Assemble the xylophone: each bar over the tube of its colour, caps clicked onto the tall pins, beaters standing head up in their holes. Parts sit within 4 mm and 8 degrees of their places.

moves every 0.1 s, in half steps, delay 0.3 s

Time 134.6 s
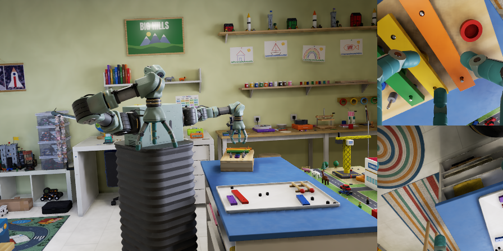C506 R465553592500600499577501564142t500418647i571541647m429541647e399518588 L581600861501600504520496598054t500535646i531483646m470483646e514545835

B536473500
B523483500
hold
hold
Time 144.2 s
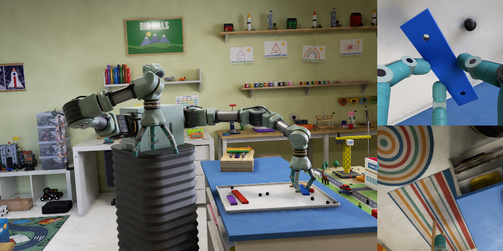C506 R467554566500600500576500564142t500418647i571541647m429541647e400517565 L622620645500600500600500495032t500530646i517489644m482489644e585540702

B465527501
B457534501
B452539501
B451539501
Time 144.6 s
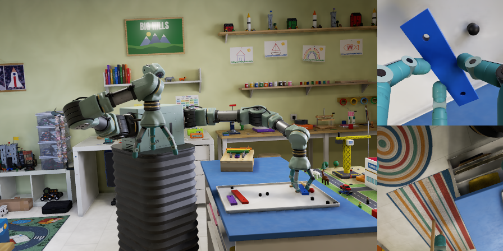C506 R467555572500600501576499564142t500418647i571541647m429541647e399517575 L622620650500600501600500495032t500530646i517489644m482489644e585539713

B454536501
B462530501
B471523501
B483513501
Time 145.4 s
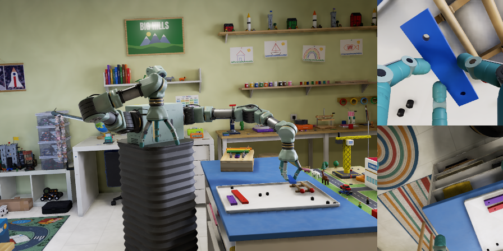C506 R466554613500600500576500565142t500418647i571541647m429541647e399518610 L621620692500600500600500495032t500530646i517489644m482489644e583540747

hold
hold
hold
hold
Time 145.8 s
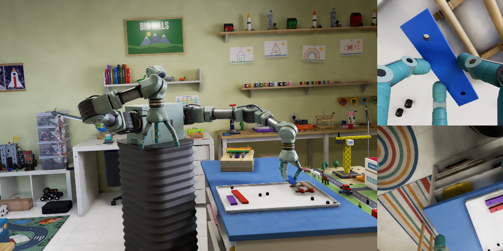C506 R466555610500600501576500565142t500418647i571541647m429541647e399517610 L621620690500600500600500496032t500530646i517489644m482489644e584540748

hold
hold
hold
hold
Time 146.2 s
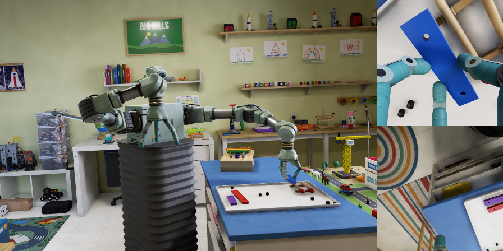C506 R466554612500600500576500565142t500418647i571541647m429541647e399517610 L621620691500600500600500496032t500530646i517489644m482489644e584540748

L490492524
L480490550500504500500
L471484585500512500500
L461480611500522500500
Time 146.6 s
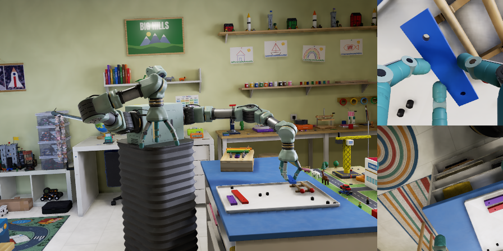C506 R466554611500600500576500565142t500418647i571541647m429541647e399517610 L621620691500600500600500496032t500530646i517489644m482489644e584539749

L456476624500532500500
L454476628500542500500
L454476625500548500500
L455476622501550502500
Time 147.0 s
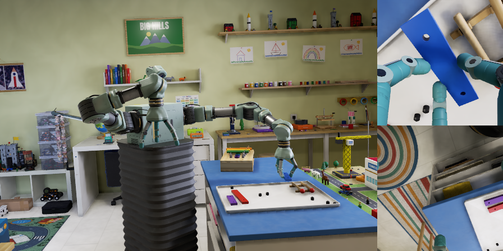C506 R466554611500600500576500565142t500418647i571541647m429541647e399517610 L616618704500600500599500488032t500530646i517489644m482489644e586535768

L455478620501550502500
L455478620501550502500
L457478618500550500500
L458476620500550500500
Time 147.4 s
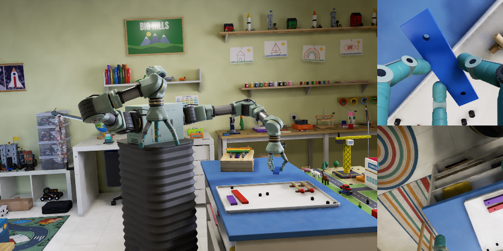C506 R466554612500600500576500565142t500418647i571541647m429541647e399517610 L609614725501600500592499462032t500530646i517489644m482489644e583533791

L458476620500548500500
L455476620501548502500
L455478620501550502500
L457478618501550502500
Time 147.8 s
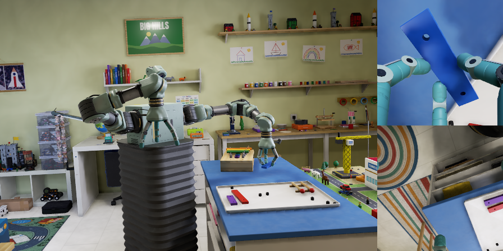C506 R466554612500600500576500565142t500418647i571541647m429541647e399517610 L603611745501600499578499437032t500530646i517489644m482489644e574537812

L457478618502550499500
L457478618502550499500
L455478620502550499500
L457476621501550502500
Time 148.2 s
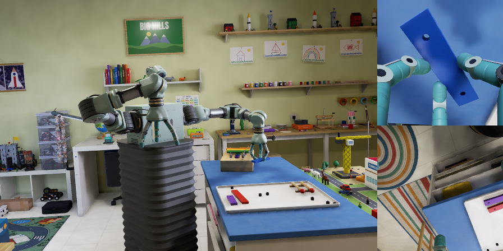C506 R466554612500600500576500565142t500418647i571541647m429541647e399517610 L596607765500600499557499418032t500530646i517489644m482489644e561547830

L457476621501552502500e403510568
L457476618502552499500e403500561
L457476618502552499500e403494553
L457476618502550499500
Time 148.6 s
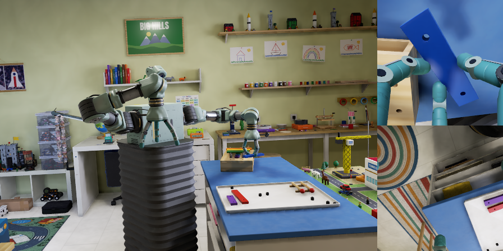C506 R466554612500600500576500565142t500418647i571541647m429541647e400517610 L589604785500600499532499405032t500530646i517489644m482489644e545551843

L456476624501548502500
L454480628500546500500e394466540
L453486631500538500500e397468534
L454496625500526500500e406480525
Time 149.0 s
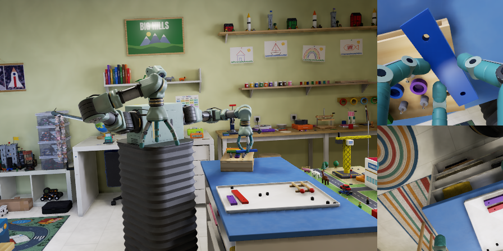C506 R466554612500600500576500565142t500418647i571541647m429541647e400517610 L582600808500600500499500400032t500530646i517489644m482489644e528549853

L465516594502514499500
L477530559
L489528527
L495518511501502502500
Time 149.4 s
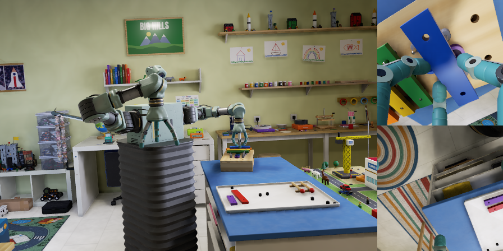C506 R466555612500600500576500565142t500418647i571541647m429541647e400518610 L576599827500600499483499402032t500530646i517489644m482489644e511545858

hold
hold
hold
hold
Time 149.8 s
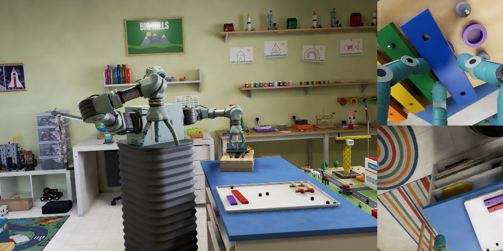C506 R466554612500600500576500565142t500418647i571541647m429541647e400518610 L574604832500600500481500402032t500530646i517489644m482489644e509546858

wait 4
L501500502496498501500
L502504503493498500500
L503514505493498500500
L501520504
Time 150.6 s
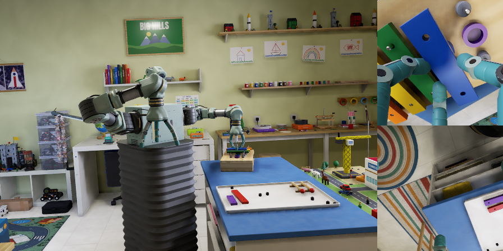C506 R466554612500600500576500565142t500418647i571541647m429541647e400518610 L574604832500600500480500402032t500530646i517489644m482489644e509546858

L498524501497500499500
L497524499
L497522499
L497518499e501518497
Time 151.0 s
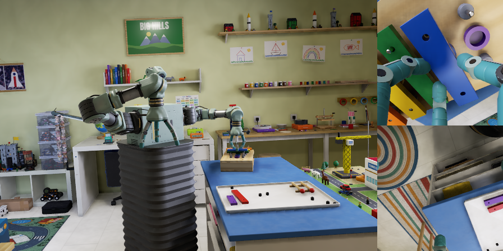C506 R466554612500600500576500565142t500418647i571541647m429541647e400518610 L575606832499600496481496402032t500530646i517489644m482489644e509548858

hold
hold
hold
hold
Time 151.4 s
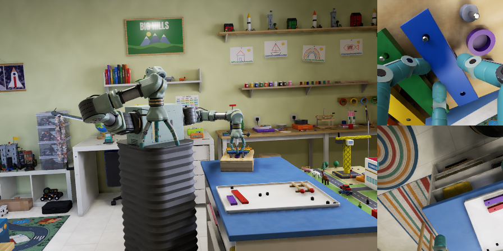C506 R466554612500600500576500565142t500418647i571541647m429541647e400518610 L575610832499600496481496402032t500530646i517489644m482489644e509551858

hold
Lt500492498i500503500m499503500
Lt500501500i499500500m500501500
Lt500502500i501499500m499499500
Lt500503500i503499500m497499500
Lt500503500i505499500m495499500
Lt500503500i505499500m495499500
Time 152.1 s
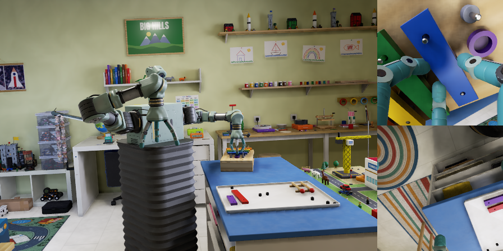C506 R466554612500600500576500565142t500418647i571541647m429541647e400518610 L575611832499600496481496402034t500532647i517487644m482487644e508551858

L497498499t500501500m496499500
Lt500499500m498499500
hold
hold
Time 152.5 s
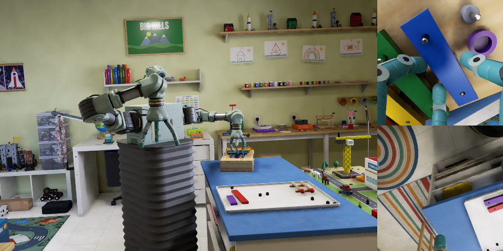C506 R466554612500600500576500565142t500418647i571541647m429541647e400518610 L574611832499600496481496402043t500535647i522486644m477486644e508551858

L497486499
L497464499
L498446479t500503500i506497501m495498501
L502438446500498500500i508496502m494497502e529478497
L505448407500492500500m494497502e554492490
L509470381500484500500i505498502m496498502e571512483
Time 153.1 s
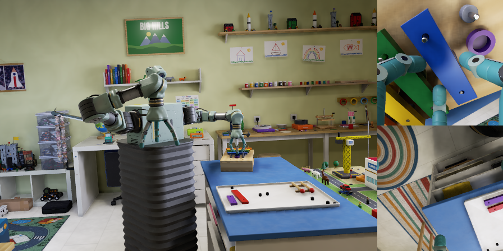C506 R466554612500600500576500565142t500418647i571541647m429541647e400518610 L574608832499600496481496402043t500534647i522486644m476485644e509549858

L508492366500476500500i503499501m497499501e582524478
L508504362500468500500e594532468
L508510362500460500500e601534460
L508512362500456500500e609532450
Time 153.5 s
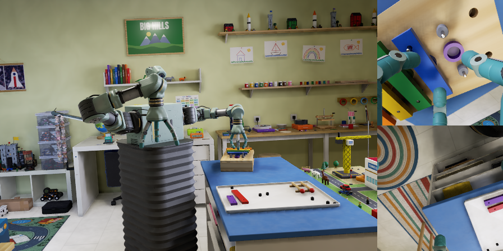C506 R466554612500600500576500565142t500418647i571541647m429541647e400518610 L576601817500600496487496401055t500537647i530482647m470482646e518549856

L506514363500454500500e613522443
L508514362500454500500e616512436
L506512363500452500500e618496428
L505512361500452500500e620480416
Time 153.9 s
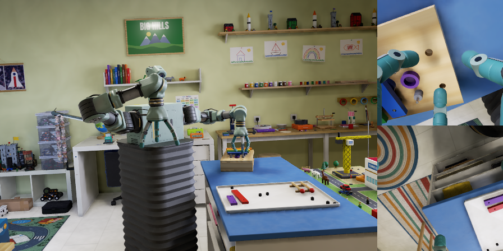C506 R466554612500600500576500565142t500418647i571541647m429541647e400517610 L577603791500600497512497401057t500537647i531482647m469482647e536554848

L502512364500452500500e619452408
L497512364500452500500e616428397
L492512363500452500500
L486514362498452501500
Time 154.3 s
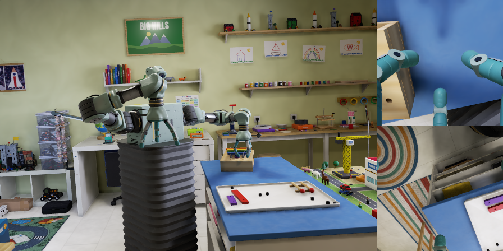C506 R466554612500600500576500565142t500418647i571541647m429541647e400517610 L579606767501600498538498407057t500537647i531482647m469482647e556552835

L481514361498452501500e594426357
L476516362497452499500
L470516363498452501500
L466516364498452501500
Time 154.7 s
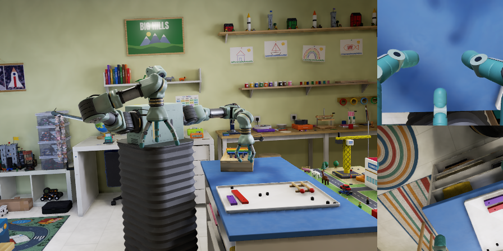C506 R466554612500600500576500565142t500418647i571541647m429541647e400517610 L578608747501600499558499419057t500537647i531482647m469482647e573537814

L462516366498452501500
L458516367498454501500
L453516370498454501500
L449516371498454501500
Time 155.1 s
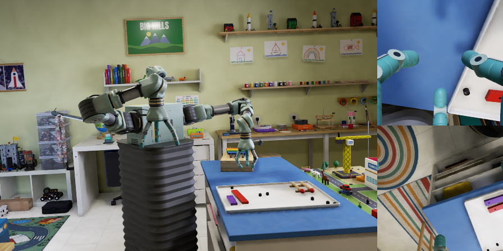C506 R466554611500600500576500565142t500418647i571541647m429541647e399518610 L573611725501600500578499438057t500537647i531482647m469482647e583532789

L444516374498452501500
L439516375500452500500
L439516377500452500500e481522354
L439516377500454500500
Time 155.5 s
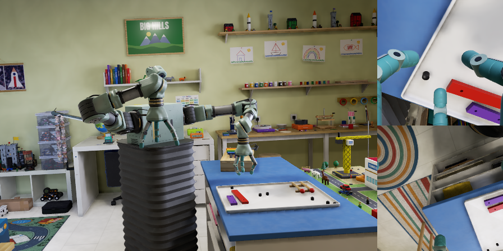C506 R466554611500600500576500565142t500418647i571541647m429541647e399518610 L565614702501600500592499460057t500537647i531482647m469482647e586534764

L439516377498456501500
L439516377498460501500
L438518380498468501500
L439518382497476499500
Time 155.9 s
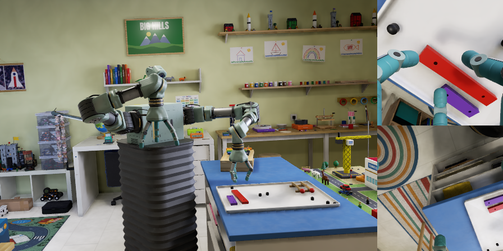C506 R466554611500600500576500565142t500418647i571541647m429541647e399517610 L555617681501600501599499487057t500537647i531482647m469482647e581538740

L448524398497484499500
L462528427
L478526460
L490518485
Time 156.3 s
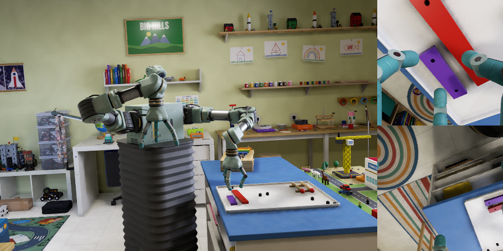C506 R466554611500600500576500565142t500418647i571541647m429541647e399517610 L545621661500600501600500505057t500537647i531482647m469482647e572543720

hold
hold
hold
hold
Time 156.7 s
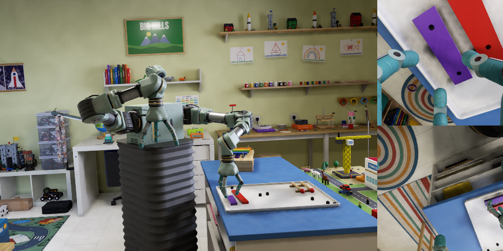C506 R466554611500600500576500565142t500418647i571541647m429541647e399517610 L541625653500600500600500508057t500537647i531482647m469482647e569547715

hold
hold
L503498505
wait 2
L501498504
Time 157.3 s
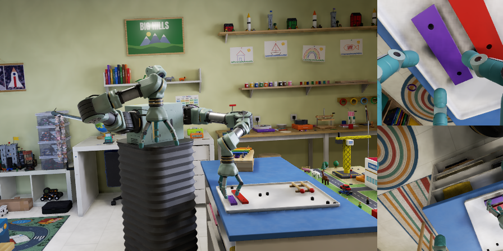C506 R466554611500600500576500565142t500418647i571541647m429541647e399517610 L541625653500600500600500508057t500537647i531482647m469482647e569547715

hold
hold
L499512503
L499526503
L498536504
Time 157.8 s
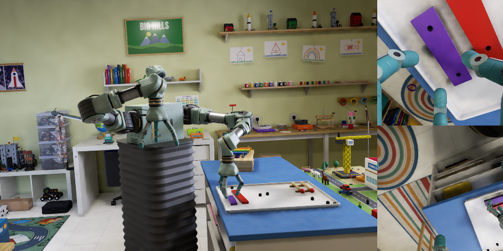C506 R466554611500600500576500565142t500418647i571541647m429541647e399517610 L541625654500600500600500508057t500537647i531482647m469482647e569547716

L499534503
L499522503500500500500
hold
hold
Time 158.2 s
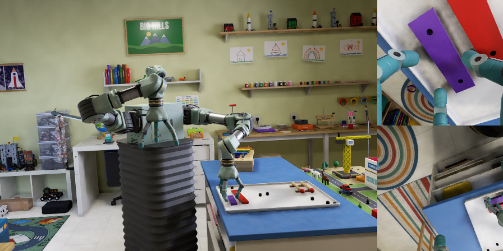C506 R466554611500600500576500565142t500418647i571541647m429541647e399517610 L541630654500600500600500508057t500537647i531482647m469482647e569550715

Lt500495500i496503500m504502500
Li495503500
Lt500495500m504502500
Lt500495500i495503500m504502500
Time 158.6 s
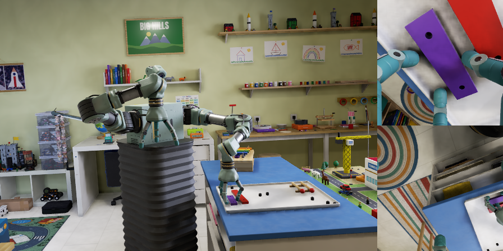C506 R466554611500600500576500565142t500418647i571541647m429541647e399517610 L541632654500600500600500508056t500536647i531482647m469482647e568551715

Lt500495500i495503500m504502500
Lt500495500m504503500
Lt500496498i495503498m504503498
Lt500492497i491506496m509506496
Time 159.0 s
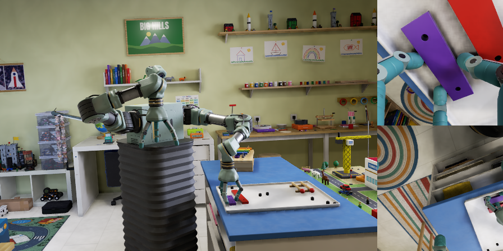C506 R466554611500600500576500565142t500418647i571541647m429541647e399517610 L541632654500600500600500508044t500530647i525485647m474485647e568551715

Lt500490496i489508495m511507495
Lt500489496m509507496
Lt500488496i495507497m505507498
Li498507498m501507499
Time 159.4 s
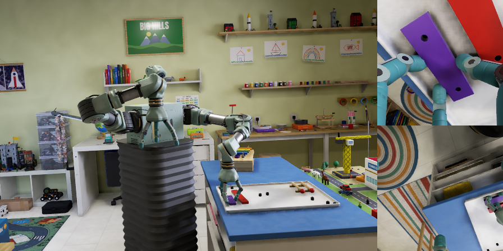C506 R466554611500600500576500565142t500418647i571541647m429541647e399517610 L541632654500600500600500507036t500529647i520487645m480486645e568551715

Lt500490496i499508498m500507499
Li500508498m499507499
Li501508498m499507499
L501486504
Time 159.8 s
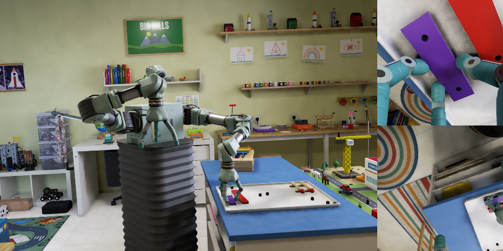C506 R466554611500600500576500565142t500418647i571541647m429541647e399517610 L541632654500600500600500507033t500529647i517487644m482487644e568551715

L502464506t500488496i500508499m499507499
L512448525500502500500
L530446562500506500500
L546454597500514500500i501509499m498508499
L558464620500522500500
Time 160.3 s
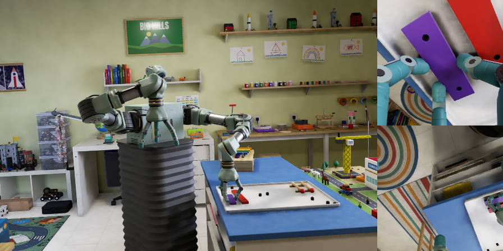C506 R466554611500600500576500565142t500418647i571541647m429541647e399517610 L541629654500600500600500507033t500530647i518488644m482488644e569548716

L561470625500532500500
L561474625501540502500
L560476624501546502500e537462622
L559476622501548502500
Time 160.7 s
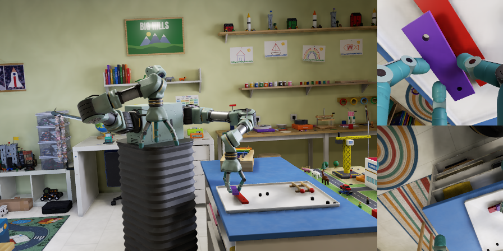C506 R466554611500600500576500565142t500418647i571541647m429541647e399517610 L549622669501600499600499499033t500530647i518488645m482488644e579542733

L557476623500548500500
L554478626502548499500
R499498503 L549478629502548499500
L544478629502548499500
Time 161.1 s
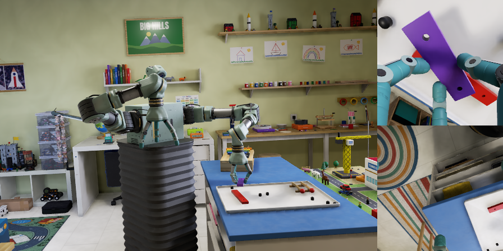C506 R466554611500600500576500565142t500418647i571541647m429541647e399517610 L559618689500600499596500473033t500530647i518489645m482488644e585536754

L540478630500548500500
L535478631500548500500
L529478632500550500500
L522478632502550499500
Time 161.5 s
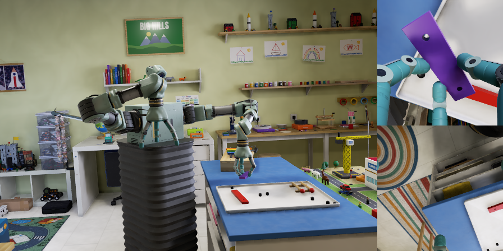C506 R466554611500600500576500565142t500418647i571541647m429541647e399517610 L568615710500600500585500448033t500530647i518489645m482488644e585533778

L516478634502550499500t500487495i502508499m497507500
L512478635502548499500
L507478635503548501500
L502478634502548499500
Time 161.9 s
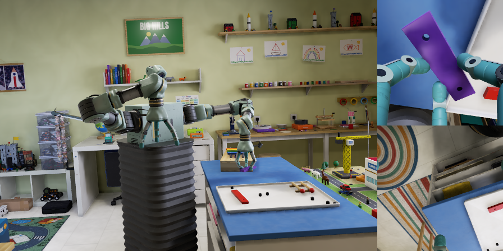C506 R466554612500600500576500565142t500418647i571541647m429541647e399517610 L573612732500600499568499426033t500530647i518489645m482488644e579535803

L497480635502550499500
L493480635500550500500
L488480636503550501500
L486480635503550501500e386534589
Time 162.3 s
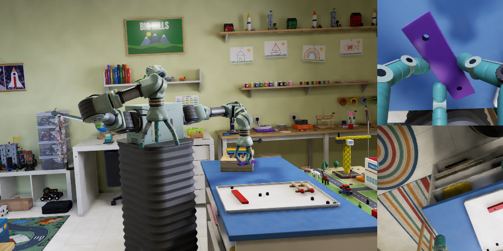C506 R466554612500600500576500565142t500418647i571541647m429541647e399517610 L575608754500600499545499411033t500530646i518489645m481488645e564544827

L486480635502550499500m499508499e382518580
L486480635502550499500e383502570
L487478637502548499500e381486564
L485478638502544499500e383474555
